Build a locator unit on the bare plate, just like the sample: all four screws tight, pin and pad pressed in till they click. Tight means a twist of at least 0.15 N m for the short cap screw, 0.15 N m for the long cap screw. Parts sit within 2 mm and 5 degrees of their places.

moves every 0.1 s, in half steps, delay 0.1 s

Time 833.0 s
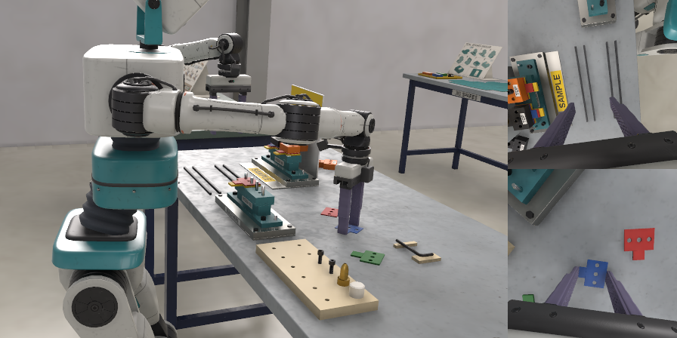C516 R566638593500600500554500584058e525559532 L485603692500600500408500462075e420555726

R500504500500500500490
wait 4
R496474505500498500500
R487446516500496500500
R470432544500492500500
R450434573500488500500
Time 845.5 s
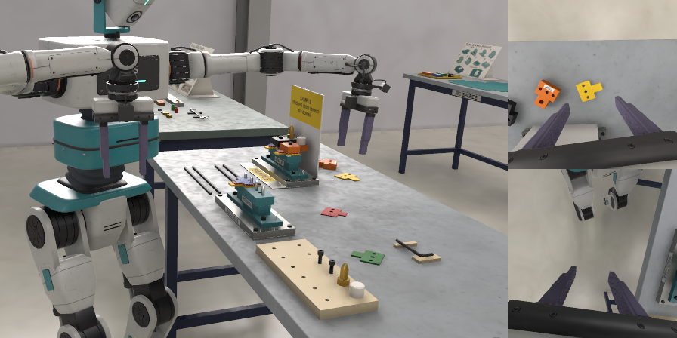C516 R426603570501600500593499537070e355546537 L584619704492600495556500417098e517552728

R424500457 L501550502499486498500
R441498464 L502528499
R456498474
R474500487 L499500498500500500500
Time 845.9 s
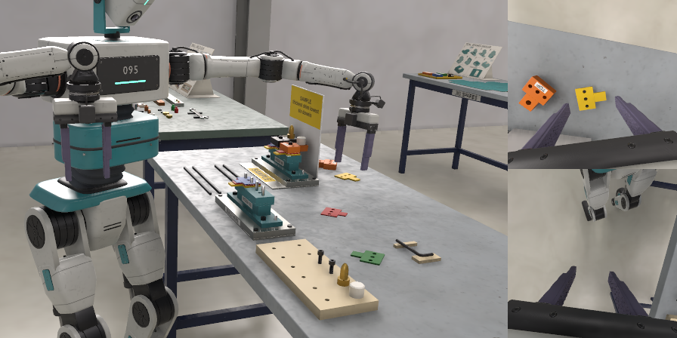C516 R411603561501600500593499537070e338549541 L584628705493600494565500424098e517555729

R493502495
hold
hold
Le502490495
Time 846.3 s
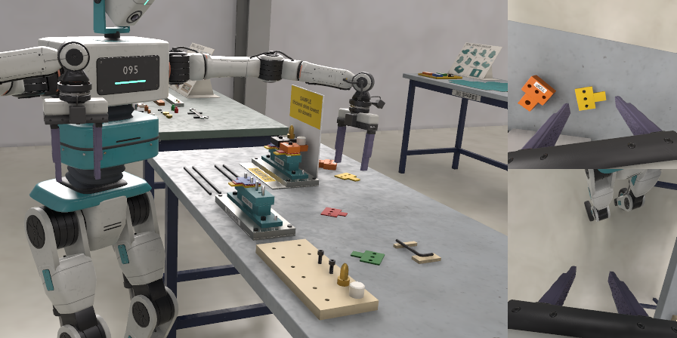C516 R409603560500600500593500537070e337549541 L584628705493600494565500424098e517555729

Le502486495
Le502480492
Re498500501 L502500499e502472492
Le503468489
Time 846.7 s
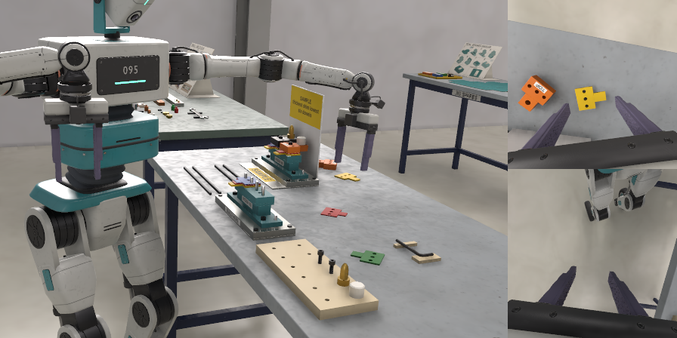C516 R409603560500600500593500537070e337549541 L584628705493600494565500424098e517553728

Le501472490
hold
Le501484493
Le500480491
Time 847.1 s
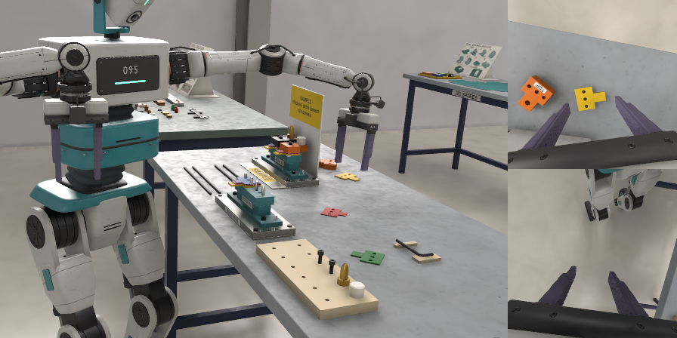C516 R409603560500600500593500537070e337549541 L584628705493600494565500424098e517548726

Le502480487
hold
hold
hold
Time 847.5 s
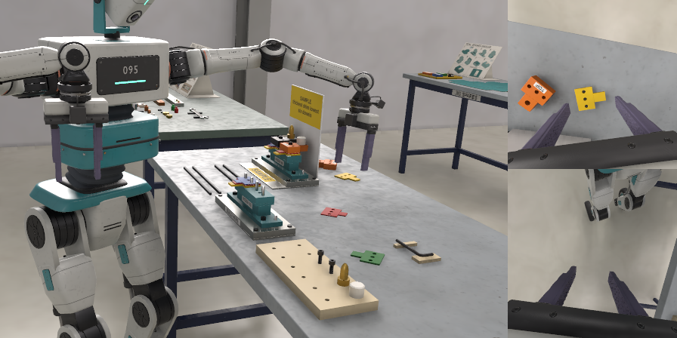C516 R409603560500600500593500537070e337549541 L585628704493600494565500424098e517545725

L496526502
L492548502500498500500e501526511
L494548501e503532510
L498536501e501528506
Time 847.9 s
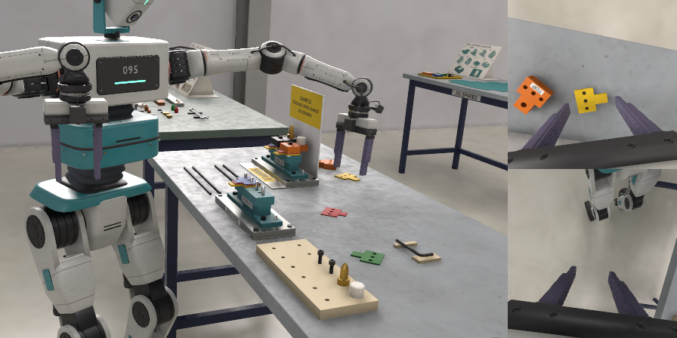C516 R409603560500600500593500537070e337549541 L583635705493600494565500424098e517550726

L501518502
hold
hold
L502504499500500500460
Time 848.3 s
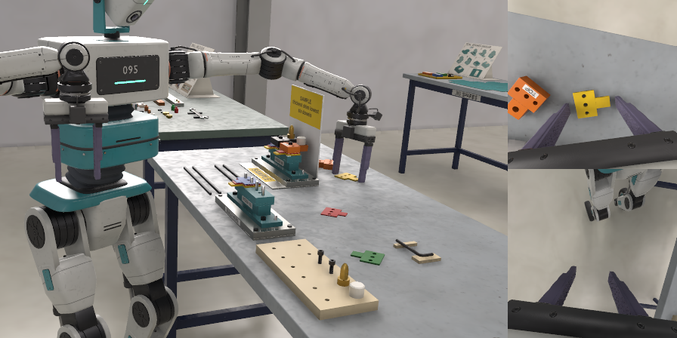C516 R409603560500600500593500537070e337549541 L583638705493600494565500424098e517552726

L502504499500500500460
L501504502500500500460
hold
hold
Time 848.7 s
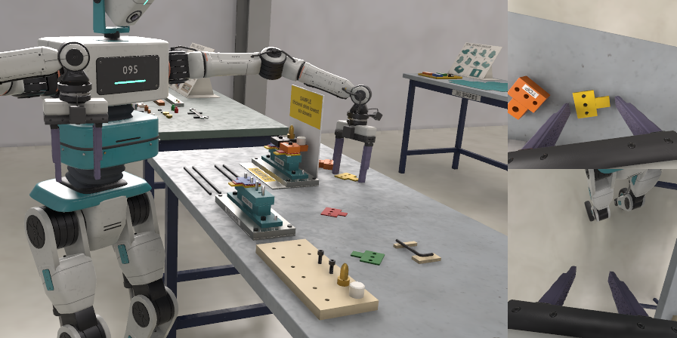C516 R409603560500600500593500537070e337549541 L583638705493600494565500424093e517552726

L502504499500500500460
L501504497500500500490
L499504498500500500490
L501504497500500500490
hold
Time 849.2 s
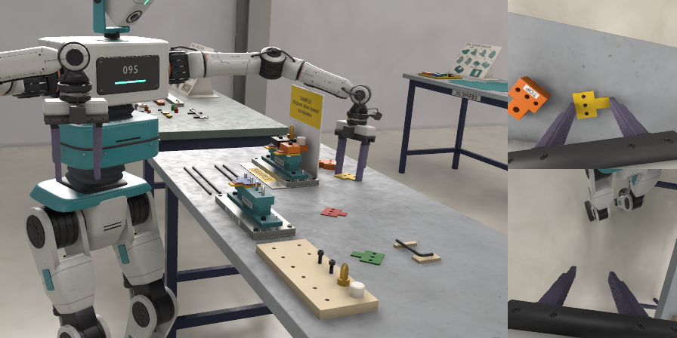C516 R409603560500600500593500537070e337549541 L583638705493600494566500425074e517552727

hold
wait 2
L495478487500506500500
L489452467500512500500e496488514
L478444435500520500500e498490505
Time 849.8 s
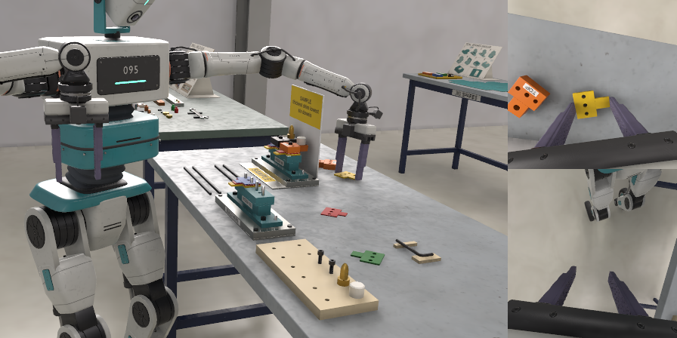C516 R409603560500600500593500537070e337549541 L582633701493600494562500421074e517550728

L467456406501530502500
L463466390501538502500
L461472387500542500500
L458474386498548501500
